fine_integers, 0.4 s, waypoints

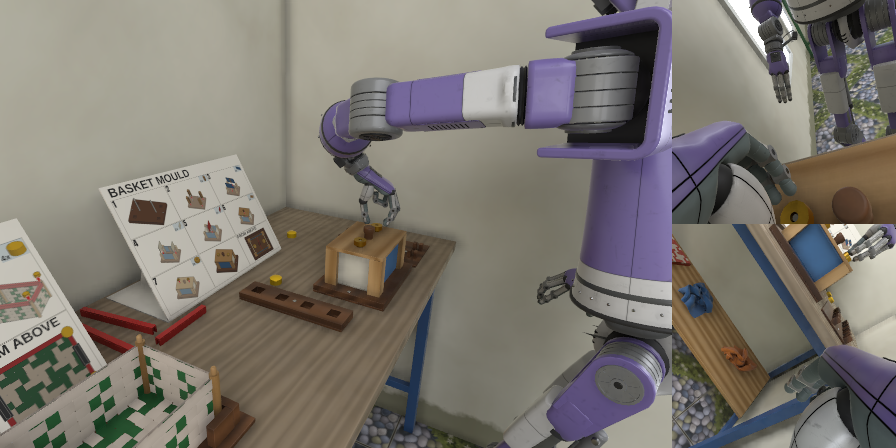R 96 -201 769, 31 -18 -93, 80 58 15, 96, tips 15 -12 123, 21 106 124, 4 106 125, -13 107 122. L 473 115 949, 0 1 -100, 67 74 1, 32, tips 15 -23 124, 24 -70 125, 6 -71 126, -10 -42 58. Base. Camera -193 823 1303, 71 -61 -36, -64 -77 4
9602,-20133,76861,12961,24532,-214,9600,1503,-1208,12306,2110,10568,12423,398,10635,12531,-1252,10672,12161,47315,11463,94944,-11336,-29285,-130,3226,1508,-2308,12443,2387,-6953,12521,572,-7114,12553,-994,-4156,5816,0,0,0

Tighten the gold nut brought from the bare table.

9606,-20115,76895,12959,24522,-213,9600,1492,-1200,12307,2113,10562,12425,393,10631,12533,-1256,10666,12164,47260,11496,95007,1669,-31370,-25,3367,1522,-2243,12443,2385,-6993,12520,570,-7177,12559,-995,-4032,6538,-6,1,1
